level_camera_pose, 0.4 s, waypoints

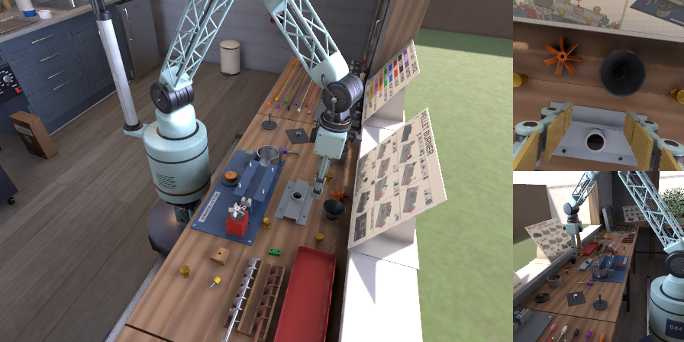R 238 712 740, -2 100 -1, -32 -1 -95, 77. Base. Camera 823, 2 66 75, 100 -3 0
R559678435498600499468499405077 B500500500

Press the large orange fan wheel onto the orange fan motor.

R582685445500600500468500405077
